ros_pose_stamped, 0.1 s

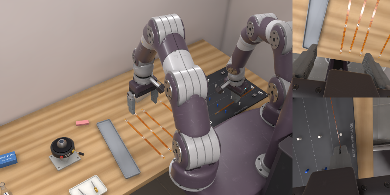R 382 -390 64, 1 -26 -97, -100 -7 1, 1. L 466 64 211, 0 0 -100, 0 -100 0, 94. Camera -359 665 1170, 59 -44 -67, -59 -81 1
right_pose: {position: {x: 0.3820, y: -0.3900, z: 0.0638}, orientation: {x: 0.726, y: -0.675, z: 0.094, w: 0.092}}
right_gripper: {position: 0.0012}
left_pose: {position: {x: 0.4655, y: 0.0642, z: 0.2107}, orientation: {x: -1.000, y: 0.000, z: 0.001, w: 0.001}}
left_gripper: {position: 0.0940}

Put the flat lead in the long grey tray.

right_pose: {position: {x: 0.3825, y: -0.3888, z: 0.0642}, orientation: {x: 0.727, y: -0.674, z: 0.094, w: 0.092}}
right_gripper: {position: 0.0000}
left_pose: {position: {x: 0.4657, y: 0.0647, z: 0.2108}, orientation: {x: -1.000, y: 0.000, z: 0.001, w: 0.000}}
